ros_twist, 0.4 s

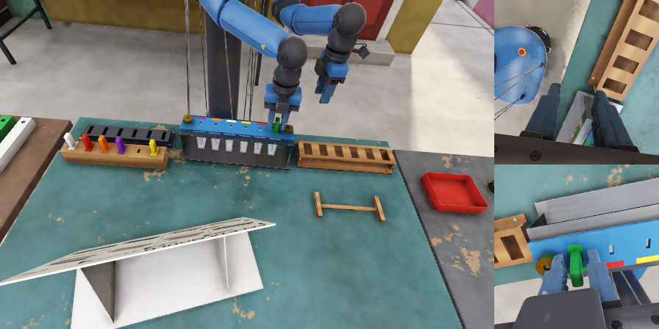R 472 202 141, 0 0 -100, -3 -100 0, 27. L 376 340 189, 0 0 -100, 99 16 0, 38. Base. Camera 1072 85 692, -62 5 -78, -3 100 8

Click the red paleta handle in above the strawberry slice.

right_twist: {linear: {x: 0.085, y: -0.032, z: 0.082}, angular: {x: 0.00, y: 0.00, z: 0.00}}
right_gripper: {position: 0.027}
left_twist: {linear: {x: 0.000, y: 0.000, z: 0.000}, angular: {x: 0.00, y: 0.00, z: 0.00}}
left_gripper: {position: 0.038}
cmd_vel: {linear: {x: 0.000, y: 0.000}, angular: {z: 0.000}}
